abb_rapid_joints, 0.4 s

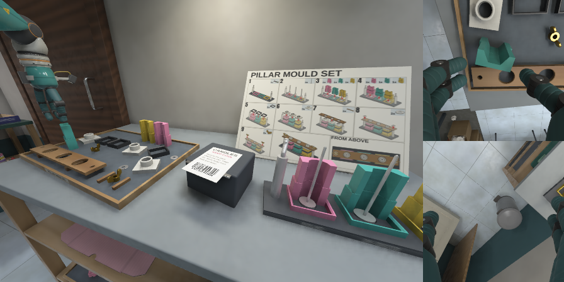R joints 98 99 -54 118 120 -107 -16, 331 -335 317, 0 0 -100, 42 91 0, 126, tips 0 -75 146, 12 74 147, -12 74 147. L joints 62 121 -92 72 -51 67 -122, 206 749 122, 0 0 -100, 19 -98 0, 62, tips 0 40 146, 12 -38 146, -12 -40 147. Torso joints 472. Base. Head 40 22. Camera 179 60 221, 71 60 -37, 64 -76 0
T_ROB_R: MoveAbsJ [97.7,99.0,-53.8,118.1,119.5,-106.9,-16.3], vmax, fine, tool0;
T_ROB_R: g_MoveTo 126.1;
T_ROB_R: Set_thumb [0.0,-74.9,145.6];
T_ROB_R: Set_index [11.5,73.6,146.7];
T_ROB_R: Set_middle [-11.5,73.6,146.7];
T_ROB_L: MoveAbsJ [61.7,120.7,-91.8,71.9,-51.5,66.9,-121.7], vmax, fine, tool0;
T_ROB_L: g_MoveTo 61.5;
T_ROB_L: Set_thumb [0.0,39.6,145.8];
T_ROB_L: Set_index [11.5,-38.3,146.2];
T_ROB_L: Set_middle [-11.5,-39.8,147.1];
Set_torso [472.3];
Set_base [0.0,0.0,0.0];
Set_head [40.1,21.9];

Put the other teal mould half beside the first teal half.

T_ROB_L: MoveAbsJ [61.5,120.5,-92.1,71.9,-51.5,66.3,-121.7], vmax, fine, tool0;
T_ROB_L: g_MoveTo 61.7;
T_ROB_L: Set_thumb [0.0,39.1,145.4];
T_ROB_L: Set_index [11.5,-38.6,146.3];
T_ROB_L: Set_middle [-11.5,-39.5,147.1];
Set_base [0.1,-0.1,0.0];
